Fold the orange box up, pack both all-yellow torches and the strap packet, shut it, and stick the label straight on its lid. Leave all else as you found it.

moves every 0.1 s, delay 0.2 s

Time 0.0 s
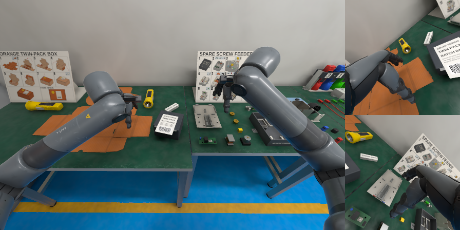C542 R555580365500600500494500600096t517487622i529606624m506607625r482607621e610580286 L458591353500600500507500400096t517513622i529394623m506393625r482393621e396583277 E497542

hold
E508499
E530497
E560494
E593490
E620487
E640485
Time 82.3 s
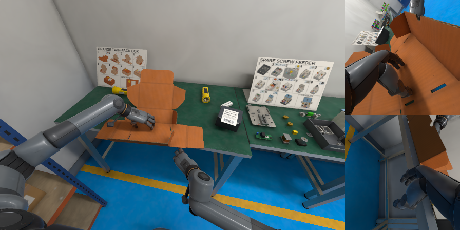C542 R518656334523584550430479568059t517509624i527584625m506585625r484586621e597613244 L461632372504597525400503504071t516498623i527411624m506410624r484410621e395580287 E509543

R513483502
R512475500501500501500
R507470504503500503500
R500469506505501504500r500505500
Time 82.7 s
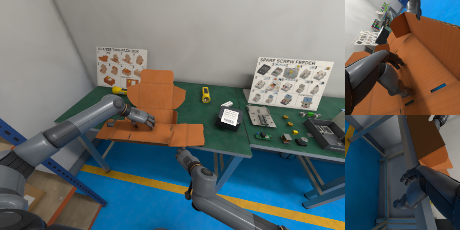C542 R522651335522584550429478567059t517509624i527585625m506585625r484581621e601611244 L461632372504597525400503504071t516498623i527410624m506410624r484410621e395580287 E509543

R492466507507501505500r499506499e500499502
R484459508510501507500r499508499
R500499499500500500500r499509498 L500499499500500500500 B500500500
R502500497500499498500r499514498
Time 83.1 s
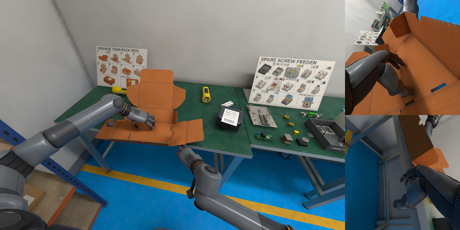C542 R519644335515585550431473567059t517509624i527585625m506584625r485572621e601610243 L461631371504597524400503504071t517498623i527411624m506410624r484410621e394580285 E509543

Rr499515499
Rr499511499
R501501502501501500500
R500501502r499512500 L499501500
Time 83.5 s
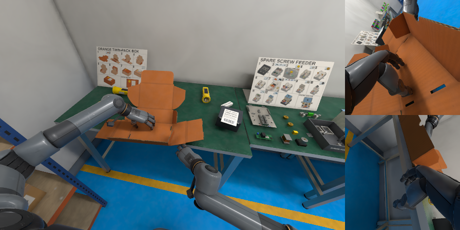C542 R521648334518586548430477568060t517509624i527585625m506585625r484582620e602610243 L462632372504597524400503504070t517496623i527410624m506410624r484410621e395580286 E509543

R500500502501500499500 L499503500
R502500500501500498500r499512500 L500506501
R503500499501500496500 L500508501
R502500499501500496500r499510500 L499510501
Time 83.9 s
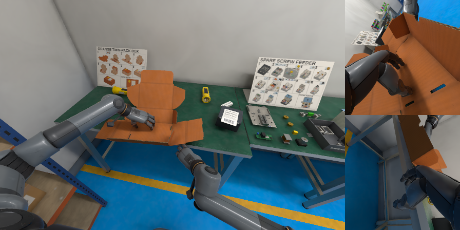C542 R521648333519585549430477568060t517509624i527585625m506585625r484586620e602610243 L462632372504597525400503504070t517496623i528410624m506410624r484410621e395580286 E509543

R501495501501500498500 L499511501
R501487502502500501500r500505500
R499482504503500502500r500502500
R496482506503500503500r500501500e502499504
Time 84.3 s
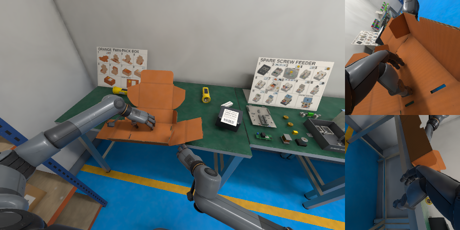C542 R522645333521583551429477567060t517509624i527585625m506585625r483591621e603610243 L462632372504597525400503504070t516496623i528410624m506410624r484410621e395580287 E509543

R492483509504500504500r500501500e499501506
R489486510504500504500r500499500
R486488510504500504500r500498500
R484489508504500504500r500496500
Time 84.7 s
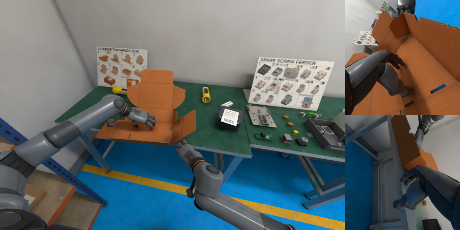C542 R519637336517581556431469565059t517508624i527585625m506584625r483591621e602610245 L462632372504597525400503504070t517497623i528410624m506410624r484410621e395580287 E509543

R487492505502500503500m500502500r500495500
R494497503m500503500
hold
R500501503500501500500m500504500
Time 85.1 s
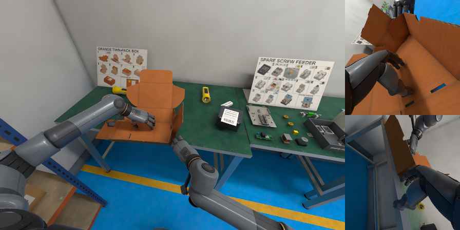C542 R514634337513580559432464564059t517508624i527585625m506583625r484586621e599612246 L462632373504597525400503503070t517497623i528410624m506410624r484410621e395580287 E509543

Rm500505500
R499500502
hold
hold
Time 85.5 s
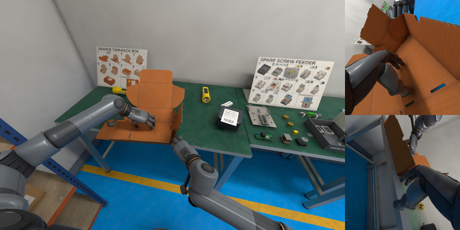C542 R514634338513579560432463564060t517508624i527585625m506584625r484585621e598612246 L462632373504597525400503503070t517497623i528410624m506410624r484410621e395580287 E509543

R501500503499499500500m500504500
R509496510497496497500
R518491518495493494500
R520488523494490494500
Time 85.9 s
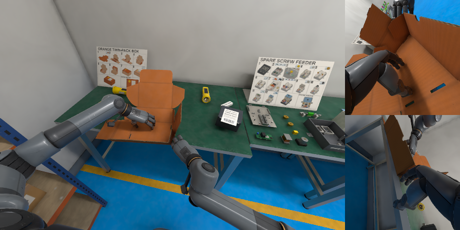C542 R516633339513580559430465562060t517508624i527585625m506586625r484585621e601610248 L462632373504597526400503503070t516496623i528410624m506410624r484410621e395580287 E509543

R517487525495489496500t500502500i500498500m500499499r500498500
R512485526497490498500t500504500i500497500
R507483524499490498500t500511500i500494500m500496500
R503478519499490498500t501518498i499490499m500494499e514466523
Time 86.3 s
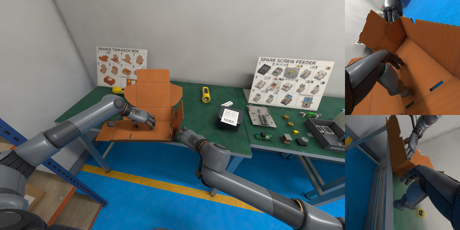C542 R523626350509582556418474551057t517511624i527583625m506585624r484584621e610597258 L462632373504597525400503503071t516497623i528410624m506410624r484410621e395580287 E509543

R501473514499491498500t500497500i500502500m500499501e513464522
R499471510499492498500
R496470509498491499500m500503501
R491472510498490500500i500502500m500502500
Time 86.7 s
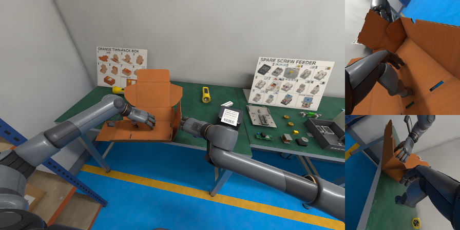C542 R524615355504582557412476541051t517515624i527581625m506582625r484584621e615582268 L462632373504597525400503503071t516497623i528410624m506410624r484410621e395580287 E509543

R486476511499489500500t500499500
R482480513498487502500
R479482515496485503500
R478486517496485504500
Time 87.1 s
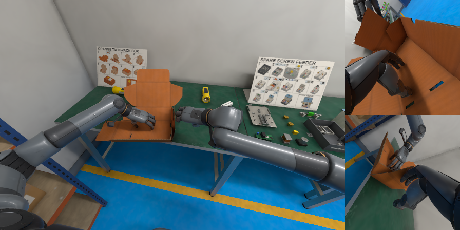C542 R517603360491584554406475523057t517510624i527583625m506584625r484584621e615569277 L462632373504597525400503503071t516497623i528410624m506410624r484410621e395580287 E509543

R477490518496487505500
R475498515497492505500m500499500
R473506510499496504500
R476514507500499503500i500501500
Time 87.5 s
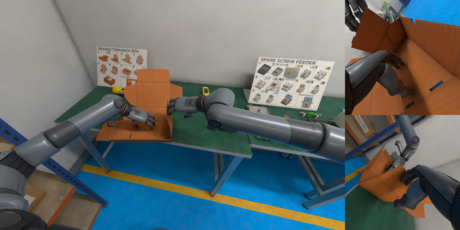C542 R507599366478585548405470510056t517510624i527582625m506584625r484584621e609558287 L462632373504597525400503503071t516497623i528410624m506410624r484410621e395580287 E509543

R484515505500500502500
R502505501
R519494499499500499500
R528492498
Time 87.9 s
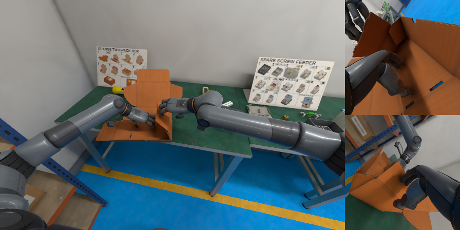C542 R503602367475584548406467508056t517510624i527582625m506583625r484584621e605562289 L462632372504597525400503503071t516497623i528409624m506410624r484410621e395580287 E509543

R530494498i500502501e517482486
R531498498500500499500
R530501498i500501500
R530505498499500499500i500499500
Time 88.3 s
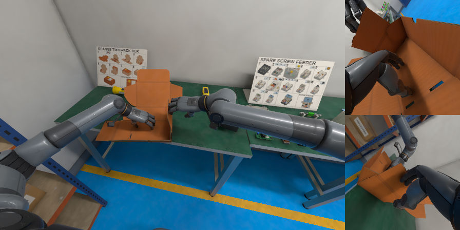C542 R515600366476584548406468508057t517510624i527584625m506583625r484584621e613555283 L462632373504597525400503503071t516497623i528409624m506410624r484410621e395580287 E509543

R530508499
R530510499499500499500i500499500
R528510499
R516507500
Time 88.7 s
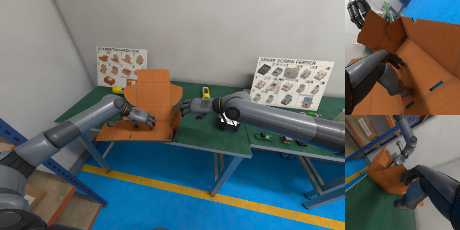C542 R530603365477585548405469509056t517510624i527583625m506583625r484584621e619555276 L462632373504597525400503503071t516497623i528409624m506410624r484410621e395580287 E509543

R505503501
hold
hold
hold
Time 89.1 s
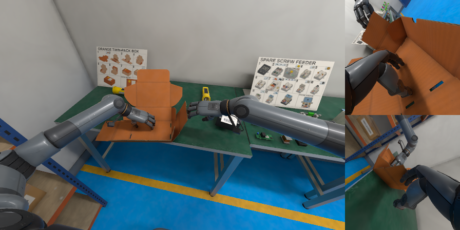C542 R533604364477585547405470509056t517510624i527583625m506583625r484584621e620555273 L462632373504597525400503503071t516497623i528409624m506410624r484410621e395580287 E509543

hold
R491478507495502491500 L498503501499497500500
R481458512490506483500t500497500i500503500m500504500r500503500 L496497503499493500500t501496500i500504500m500503500r500503500
R467462511490512485500t500493500i501507500m500509500r499507500 L491491505499489499500t501491501i499506501m500504500
R454479504491515491500i501508500m500507500 L485487503498487499500t501485500i499509501m500506500r500502500
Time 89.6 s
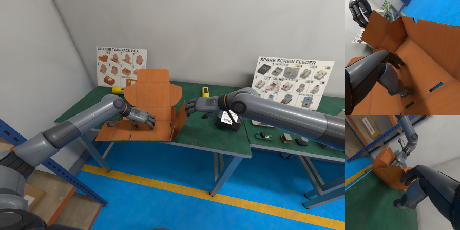C542 R529595366489590541403482514057t517510624i527583625m506584625r484584621e616547279 L461631372503597524400503498069t516496623i527411624m506411624r484410621e394580285 E509543

R446490500493517496500e464489534 L477488499496485498500t500501500i500499500m500500501
R442498499494519499500r500501500e460496533 L468491496494482496500i500497500m500498500
R440502499495519500500i500500499e456501531 L461495495493480495500
R441506499495518500500 L457497495493479495500i500499500
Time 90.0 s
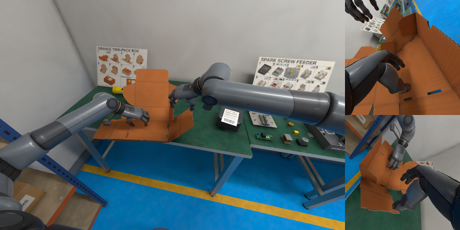C542 R508589367507595530408494540070t517504624i528590625m506590625r484590621e600542294 L451626372501598519403506475061t517491624i527414625m506413625r484412621e389576280 E509543

R449515500496516501500 L457496494492479495500e485480478
R458526502497514501500 L458495494492479495500
R470540506497512501500 L461495497492478496500
R479552508497509502500 L464496502491478497500
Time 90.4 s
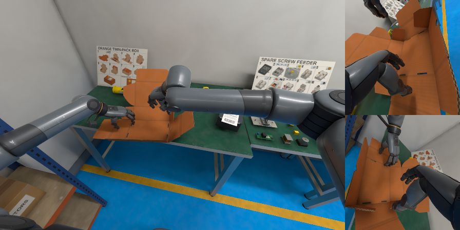C542 R486596367513597521421497561070t517503624i528590624m506590625r484590621e581545304 L433625369505600509417509445065t517494624i527413625m506412625r484412621e383568270 E509543

R487558507499506502500 L471495512490479497500
R492559505499504502500 L478495519490480497500
R497554502500502501500e489528498 L484494524490480498500
R500546500 L487494528489480498500
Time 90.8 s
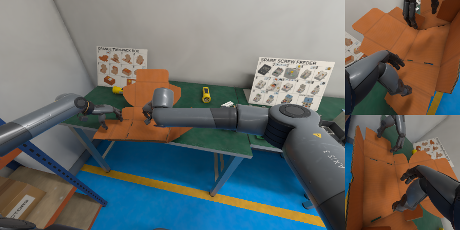C542 R479619369514598516428498570071t517503624i528590624m506590625r484590621e570559305 L420623373509600496440503420065t517494624i527413625m506412625r484412621e382565270 E509543

R500533499 L488493530489480498500
R500522500 L488494528490481499500
R501514499499500500500i500501501 L493496516494488500500
L498500506
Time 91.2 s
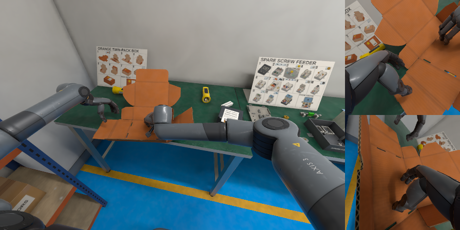C542 R478632370513598518429497570071t516502623i527589624m506590625r484590621e567566305 L413619386516597483469489406065t517494624i527413625m506412625r484412621e387567282 E509543

Rt501502500
hold
Ri500502500
hold
Rt502503501i500503500 L499503503
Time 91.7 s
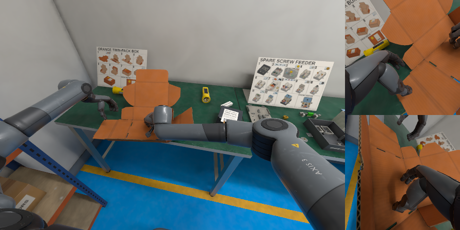C542 R478632371513598518429496570071t516502623i527589625m506590625r484590621e568566305 L413619386516597483470488405065t517494624i527413625m506412625r484412621e388567284 E509543

L498504504
L498503504
hold
hold
Ri500503500
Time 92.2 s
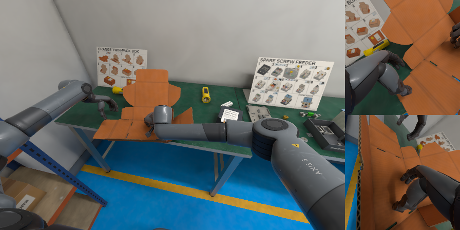C542 R478632370513598517429497570070t516503624i527589625m506590625r484590621e567566305 L413619387516597483470488405065t517494624i527413625m506412625r484412621e388568284 E509543

Rt503503501i500504500 L499504504
Rt503504500 L498511514500498502500
R501514500 L498519524500497504500
Rt502502500i500502500 L501520526500497504500
Rt501506501i500498500m500498500 L505516521500497504500
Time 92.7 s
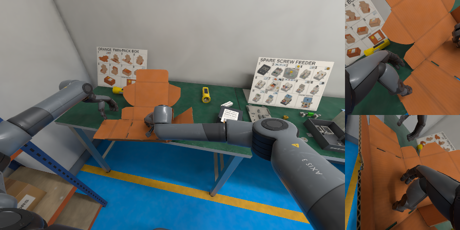C542 R479632371513598517429497570070t516503624i527589625m506590625r484590621e568566305 L412622390514598483472488405065t517494624i527413625m506412625r484412621e392570289 E509543

Rt501508501i500497500 L511510512
Rt501506501i500498500 L516505505
Rt501505500i500499500 L520502501
Rt501504500 L520500497501500500500
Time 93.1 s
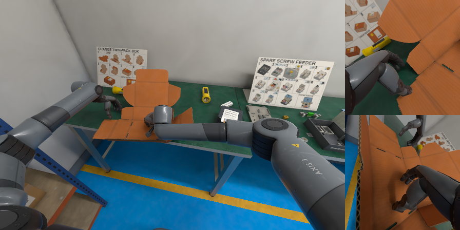C542 R478632370513598517429497570070t516502624i527588625m506589625r484590621e567566305 L415627396511598484475487404065t517494624i527413625m506412625r484412621e396573293 E509543

Rt501503500m500501499 L511498488504500499500
Ri500500501 L501496480506501497500e477492472
Rm500501500 L498493477506503500500
Ri500501500 L501491477505504504500
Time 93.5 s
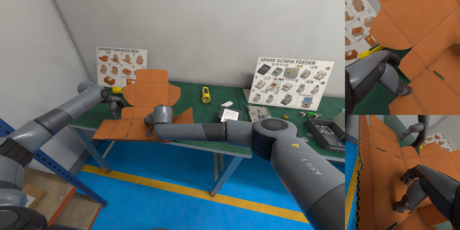C542 R478632370513598517429497570070t516502623i527588624m506589624r484590621e567566305 L422626393511599488475491404065t517494624i527412625m506412625r484412621e391572286 E509543

L507491479504505506500
Rt501503501 L512492480504505507500
L517493483504506507500
L521494486504507507500
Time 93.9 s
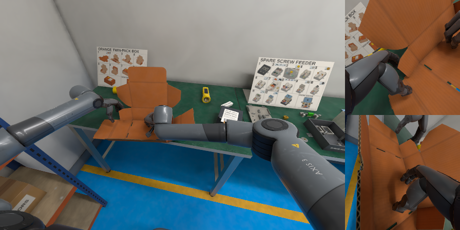C542 R478632371513598517429497570071t516502623i527588624m506590625r484590621e567566305 L424622383504600496470497405065t517494624i527412625m506412625r484412621e384565277 E509543

L525496491504507507500
Rt501503500 L527499496504507506500
Rt501504500i500500501 L527502501504507506500
L526505505504506506500
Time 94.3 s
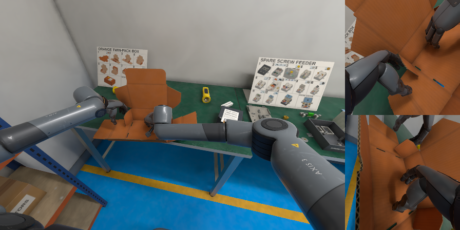C542 R478632371513598517429497571071t516502624i527588624m506590625r484590621e567566305 L433619377493600503461500408065t517494624i527413625m506412625r484412621e384565275 E509543

L524508510503505504500i500499499
L520510512501503502500
Rt501503500 L504504505
Ri500501500 L488497496499499499500
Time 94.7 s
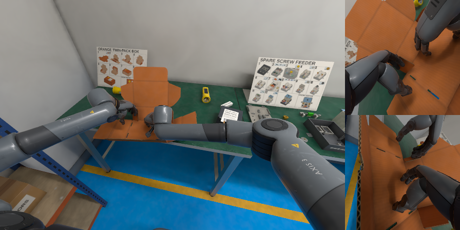C542 R478632371513598518429496570070t516502623i527588625m506590625r484590621e567566305 L444621380486599509453501412065t517494624i527414624m506412625r484412621e388571281 E509543

Rt501503501 L479495493498497497500
L477497496497496496500
L476500501496495495500i500499501
Rt501502500 L476503504495494494500
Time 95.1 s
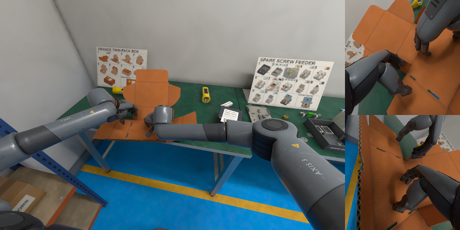C542 R478632371513598518429496570070t516502623i527589625m506590625r484590621e568566305 L439619377488599507456501410065t517494624i527413624m506412625r484412621e384566277 E509543

Rt501505500i500499500m500499500 L476504507495494493500
Rt501507500i500498500 L477504509496494494500i500501500
Rt501506500i500499500 L486504507
Rt501505501 L495503504499499499500
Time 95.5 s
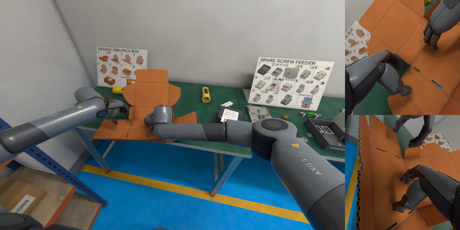C542 R478632371513598517429497570070t516502623i527588625m506589625r484590621e567566305 L429619378497600500464499407066t517494624i527412625m506412625r484412621e383564275 E509543

Rt501504501i500500501
Rm500501500
Rt501503500 L498500502t500503500i500497500m500497500r500497500
L488492500499498496500t500505500i500495500m500495500r500495500
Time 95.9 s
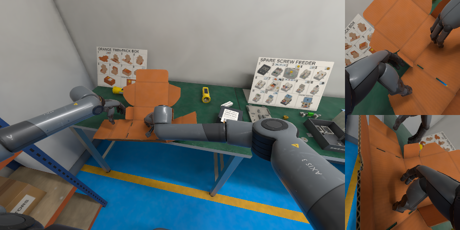C542 R478632371513598517429497570070t516502624i527588625m506589625r484590621e567566305 L427620379499600499466499406065t517494624i527413625m506412625r484412621e383564275 E509543

Rt501506500i500499500m500499500 L478482499498496492500t500502500i500497500m500498500r500498500e493478490
L481475501494493489500t500506500i501494500m500494500r499494500
Rt501505501 L492472503490490487500t500509500i501491500m500491500r499491500
Rt501504501i500499500 L504473505488488485500m500492500
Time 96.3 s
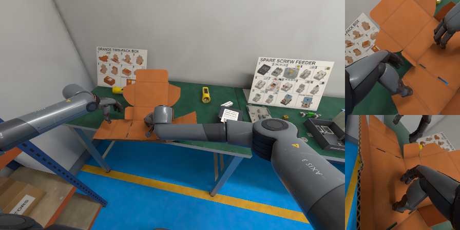C542 R478631371512598518429496570070t516502623i527589625m506589625r484590621e568566305 L421612378510599495471498404074t516498624i528408625m506408625r483408621e381557272 E509543

Rt501503501i500501500m500501500 L513477505488486484500t500502500i500499500m500498500r500499500
L523485504490485485500t501504500i500497500m500496500r500496500
Rt501503500i500501500 L533492504492484485500t501507498i501493499m500492500r499492500
L542499503493483485500
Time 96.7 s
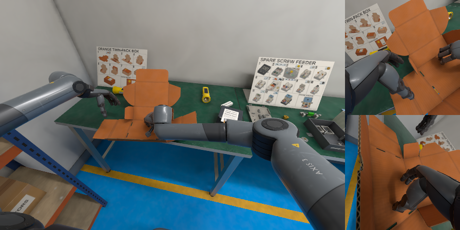C542 R478631371513598517429497570070t516502624i527588625m506589625r484590621e568566305 L427601378535593485490487401088t516505624i528401625m506401625r483401621e382556275 E509543

Rt501504500i500499500 L544503503494484487500t500505499
Ri500500501 L529504502497490492500
Rt501503501 L510502502499496497500
L500502502
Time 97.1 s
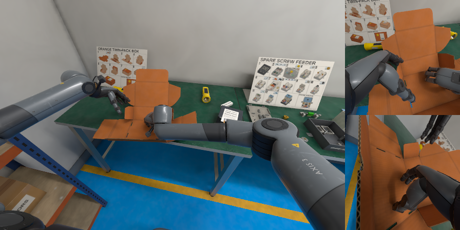C542 R478631370513598517429497570070t516502623i527589624m506590625r484590621e567566305 L443600379553584487507480402096t517513622i529396624m506393625r482393621e384560277 E509543

Ri500501500
Rt501504500i500500499
Rt501508500i500498500m500498500
Rt501511500i500496500
